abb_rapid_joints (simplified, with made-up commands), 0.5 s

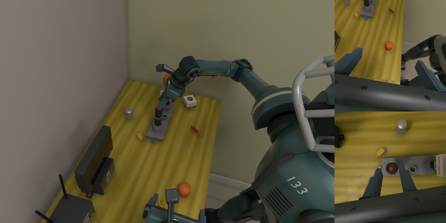R joints 25 75 -11 122 -110 90 38, 434 -387 1044, 43 -3 -90, -8 -100 0, 33. L joints 61 42 -39 112 -66 87 -39, 377 78 1130, -20 -74 -65, -96 27 -2, 110. Torso joints 424. Base. Camera 446 324 1719, -4 -70 -71, -100 -3 8
T_ROB_R: MoveAbsJ [25.0,75.2,-10.7,121.6,-110.1,89.6,37.5], v10, fine, tool0;
T_ROB_R: g_MoveTo 33.4;
T_ROB_L: MoveAbsJ [60.8,42.3,-39.2,112.3,-66.4,87.2,-38.9], v10, fine, tool0;
T_ROB_L: g_MoveTo 110.0;
Set_torso [424.1];
Set_base [0.0,0.0,0.0];

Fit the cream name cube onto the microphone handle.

T_ROB_R: MoveAbsJ [-0.3,79.5,13.2,129.5,-110.0,91.5,52.2], v300, fine, tool0;
T_ROB_R: g_MoveTo 72.9;
T_ROB_L: MoveAbsJ [60.9,42.3,-39.2,112.4,-66.4,87.2,-38.8], v10, fine, tool0;
Set_base [-0.2,0.1,0.0];
